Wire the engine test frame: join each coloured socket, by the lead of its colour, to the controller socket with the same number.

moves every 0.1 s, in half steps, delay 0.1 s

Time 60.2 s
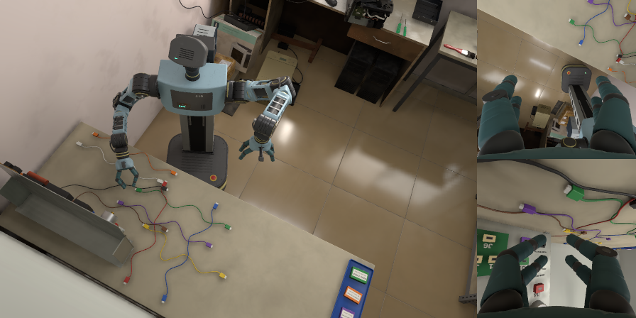C562 R404904414524561424595502531028t519478631i519522631m481522631r481478631e380895528 L548816415500600500400500502112t519566631i519434631m481434631r481566631e574790481

R585500516504426502500e450470457
R584500514504426502500
R585500516503428501500
R584500514504428500500
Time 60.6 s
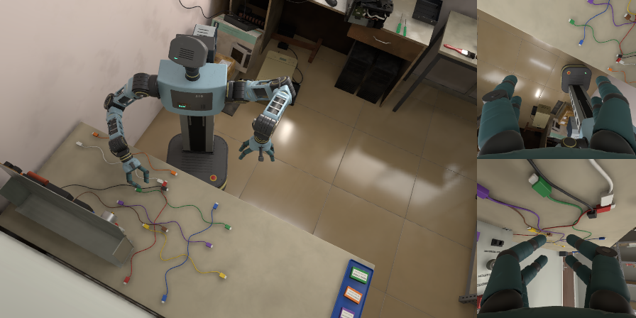C562 R419905417551563442574502567028t519478631i519522631m481522631r481478631e372890522 L548816415500600500400500502112t519566631i519434631m481434631r481566631e574790481

R582500515503430501500
R577500514504434502500
R564498512504444502500
R549498509503456501500
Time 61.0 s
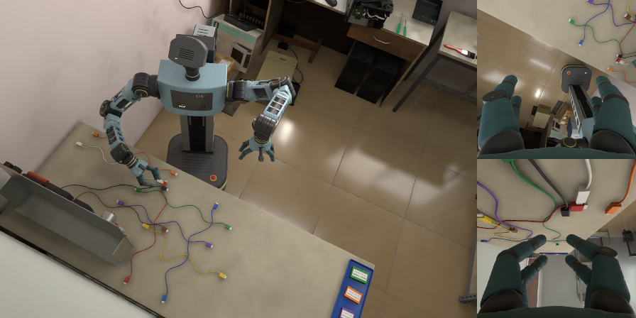C562 R433906420568565467543501590028t519478631i519522631m481522631r481478631e369888510 L548816415500600500400500502112t519566631i519434631m481434631r481566631e574790481

R529498507
R515498506500486500500
R505498504
hold
